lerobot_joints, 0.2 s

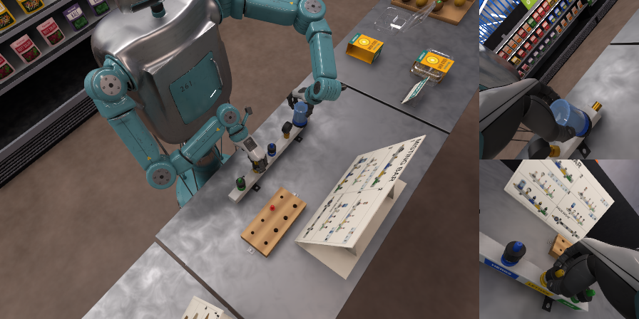R joints 35 13 -66 114 -2 -105 74, 390 -28 88, 0 1 -100, 99 -16 0, 25, tips 14 26 124, 21 67 125, 4 65 125. L joints 80 37 -95 85 103 -105 -141, 389 246 121, 0 0 -100, 98 -19 0, 49, tips 15 -13 125, 21 -77 125, 4 -77 125. Torso joints 401. Base. Camera 775 -449 1049, -39 35 -85, 76 64 -9
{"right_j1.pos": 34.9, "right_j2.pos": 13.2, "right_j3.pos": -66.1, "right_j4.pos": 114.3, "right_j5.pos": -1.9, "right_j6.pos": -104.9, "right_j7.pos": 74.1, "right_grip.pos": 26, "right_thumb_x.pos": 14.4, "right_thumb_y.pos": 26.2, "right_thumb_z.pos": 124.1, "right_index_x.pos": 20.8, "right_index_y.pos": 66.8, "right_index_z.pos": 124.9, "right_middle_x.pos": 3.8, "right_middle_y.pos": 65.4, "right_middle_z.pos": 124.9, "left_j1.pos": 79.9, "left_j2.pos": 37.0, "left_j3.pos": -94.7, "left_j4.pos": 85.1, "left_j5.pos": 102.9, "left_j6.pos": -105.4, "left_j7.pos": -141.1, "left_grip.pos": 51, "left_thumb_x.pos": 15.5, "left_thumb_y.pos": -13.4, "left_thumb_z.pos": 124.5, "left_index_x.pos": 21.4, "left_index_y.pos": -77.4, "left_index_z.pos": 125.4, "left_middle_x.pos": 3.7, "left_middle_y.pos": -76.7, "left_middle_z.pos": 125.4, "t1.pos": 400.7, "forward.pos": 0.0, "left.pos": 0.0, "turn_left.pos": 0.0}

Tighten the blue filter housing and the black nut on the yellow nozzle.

{"right_j1.pos": 35.2, "right_j2.pos": 12.8, "right_j3.pos": -66.1, "right_j4.pos": 113.8, "right_j5.pos": -1.6, "right_j6.pos": -105.1, "right_j7.pos": 73.7, "right_grip.pos": 11, "right_thumb_x.pos": 16.4, "right_thumb_y.pos": 32.2, "right_thumb_z.pos": 123.1, "right_index_x.pos": 20.8, "right_index_y.pos": 64.8, "right_index_z.pos": 124.9, "right_middle_x.pos": 3.8, "right_middle_y.pos": 64.4, "right_middle_z.pos": 124.9, "left_j1.pos": 80.0, "left_j2.pos": 36.6, "left_j3.pos": -94.8, "left_j4.pos": 84.9, "left_j5.pos": 102.8, "left_j6.pos": -105.5, "left_j7.pos": -141.0, "left_grip.pos": 36, "left_thumb_x.pos": 14.5, "left_thumb_y.pos": -18.4, "left_thumb_z.pos": 124.5, "left_index_x.pos": 21.4, "left_index_y.pos": -73.4, "left_index_z.pos": 125.4, "left_middle_x.pos": 4.7, "left_middle_y.pos": -73.7, "left_middle_z.pos": 125.4, "t1.pos": 400.7, "forward.pos": 0.0, "left.pos": 0.0, "turn_left.pos": 0.0}
